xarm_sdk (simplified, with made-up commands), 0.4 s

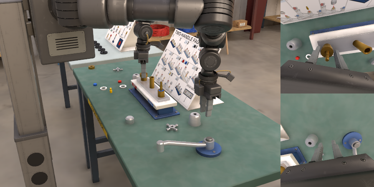R 514 -269 952, 0 0 -100, 1 -100 0, 29. L 432 162 966, 0 0 -100, -38 -93 0, 45. Base. Camera -69 -1150 1505, 31 85 -42, 94 -35 -2
right.set_servo_cartesian([514.4, -269.1, 952.2, -180.0, 0.0, 0.4])
right.set_gripper_position(220)
left.set_servo_cartesian([431.9, 162.2, 966.2, 179.9, 0.1, -22.2])
left.set_gripper_position(349)
base.move(0.0, 0.0, 0.0)

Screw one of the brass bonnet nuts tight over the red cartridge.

right.set_servo_cartesian([514.4, -269.0, 952.1, -180.0, 0.0, 0.4])
left.set_servo_cartesian([432.2, 162.3, 966.1, 180.1, -0.2, 32.5])
base.move(-0.1, 0.0, 0.0)
